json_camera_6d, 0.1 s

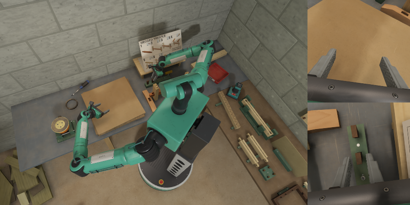R -2 -219 1740, -36 56 75, -42 -81 41, 28. L -395 40 1522, 45 -30 84, 81 53 -25, 82. Base. Camera 1527, 5 -47 -88
{"right": {"position": [-0.002, -0.219, 1.740], "rotation": [-0.833, 0.170, -0.526, -0.424, -0.808, 0.409], "gripper": 0.028}, "left": {"position": [-0.395, 0.040, 1.522], "rotation": [0.370, -0.795, -0.481, 0.810, 0.530, -0.251], "gripper": 0.082}, "base": [0.000, 0.000, 0.000]}

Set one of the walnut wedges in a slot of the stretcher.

{"right": {"position": [-0.002, -0.213, 1.752], "rotation": [-0.835, 0.172, -0.523, -0.423, -0.808, 0.410], "gripper": 0.027}, "left": {"position": [-0.395, 0.040, 1.522], "rotation": [0.370, -0.795, -0.481, 0.810, 0.529, -0.251], "gripper": 0.082}, "base": [0.000, 0.000, 0.000]}
